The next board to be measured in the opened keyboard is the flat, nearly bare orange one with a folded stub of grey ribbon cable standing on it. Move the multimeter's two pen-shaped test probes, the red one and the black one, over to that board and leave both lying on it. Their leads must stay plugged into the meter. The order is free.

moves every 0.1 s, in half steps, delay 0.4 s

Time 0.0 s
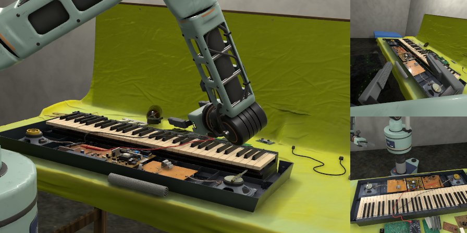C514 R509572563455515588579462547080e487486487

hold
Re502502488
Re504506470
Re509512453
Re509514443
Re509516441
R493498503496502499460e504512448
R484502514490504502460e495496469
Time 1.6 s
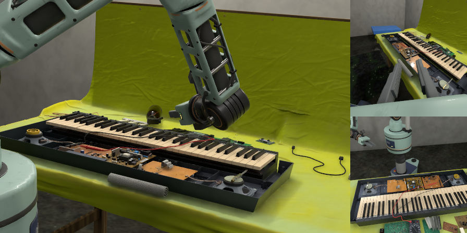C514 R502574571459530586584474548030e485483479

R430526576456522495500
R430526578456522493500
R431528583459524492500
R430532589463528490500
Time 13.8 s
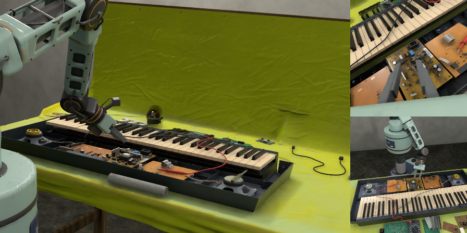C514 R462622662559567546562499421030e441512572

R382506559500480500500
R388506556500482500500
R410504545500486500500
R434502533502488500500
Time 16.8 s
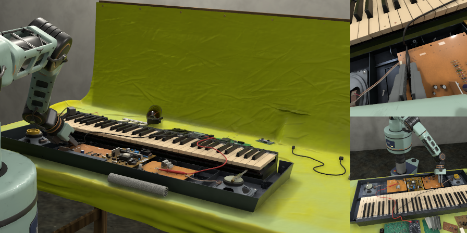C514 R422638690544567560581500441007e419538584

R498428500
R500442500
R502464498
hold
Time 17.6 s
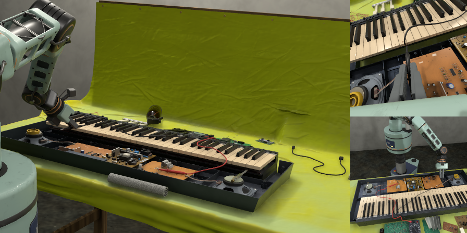C514 R422622690544567560581500441007e421526582

R522498491500498500500
R545498482500496500500e528474488
R581496472500492500500
R602494465500488500500
R620496457500486500500
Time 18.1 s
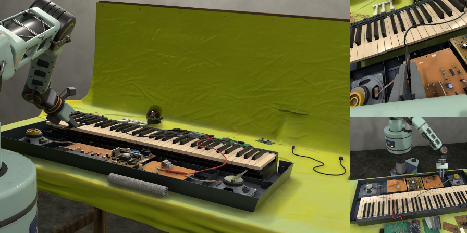C514 R422621690544567560581500441007e422525582

R626494454500484500500
R626496454500484500500
R626494454500484502500
R626496454500486502500
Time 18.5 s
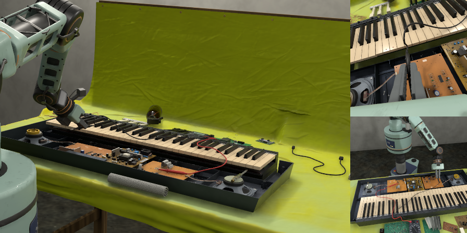C514 R432621686541567562583500445007e429520579

R626494454500486500500
R626494454500486500500
R626496454500484500500
R626496452500484500500
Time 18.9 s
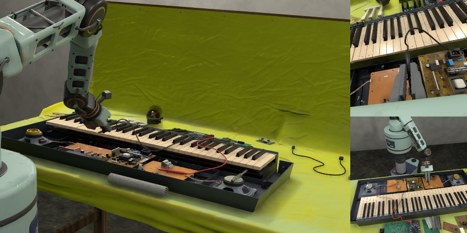C514 R454620679536567565588500452007e444515572

R619504447500484500500
R596518440500486500500
R569536433500490500500
R531552430
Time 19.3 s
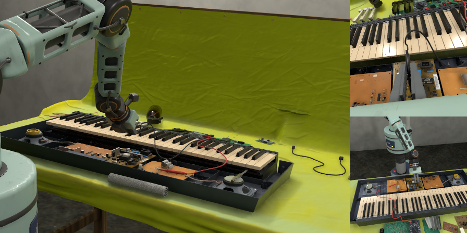C514 R475619671530567568592500460007e459513563

R500562433e558544450
R482560443502498500500e544542462
R478554456e532542474
R484546473e523540483
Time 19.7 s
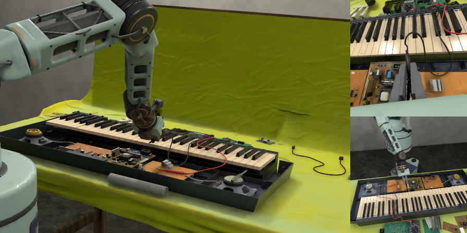C514 R492622661524567570595500468007e474516551

R492540485500500500510
R495526493
hold
R500502500
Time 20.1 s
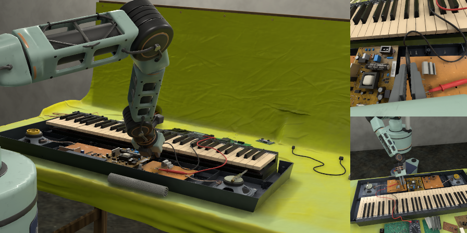C514 R491632651523567571595500469007e483523544

hold
hold
hold
hold
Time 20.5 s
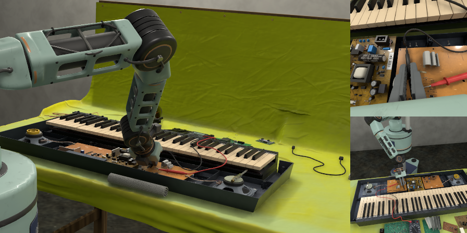C514 R490637650523567571595500469009e485528543

hold
hold
R500480500
R498458498500500500540
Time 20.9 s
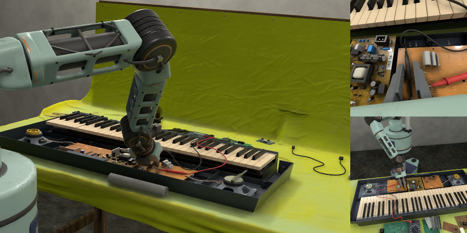C514 R490637650523567571595500469017e485528543

R496436487500500500540
R492424474500500500540
R486414455500500500540
R482410443500500500522
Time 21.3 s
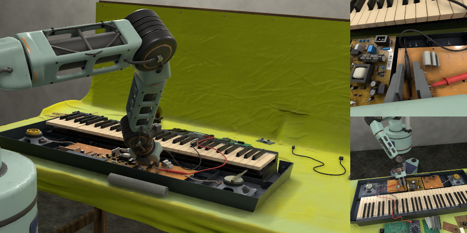C514 R490637650523567571595500469017e484528543

R478410434
R479416436
R482430447
R486448461e486442470
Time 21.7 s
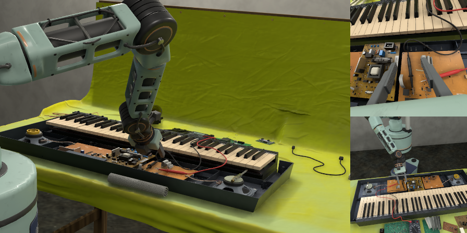C514 R489625646523567571595500469058e484516539

R491470478
hold
hold
hold
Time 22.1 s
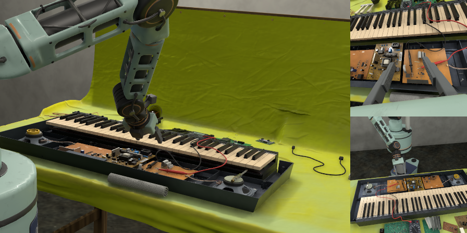C514 R486611636523567571595500469060e484502530

hold
hold
hold
hold
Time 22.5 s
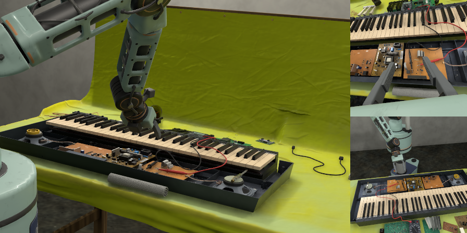C514 R485607633523567571595500469060e482497528

hold
hold
hold
hold
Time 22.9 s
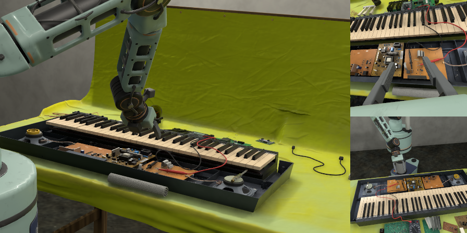C514 R485607633523567571595500469060e482497528

hold
hold
hold
hold
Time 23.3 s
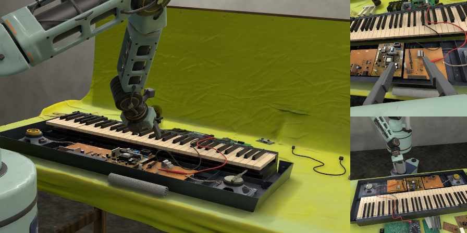C514 R485607633523567571595500469060e482497528

done
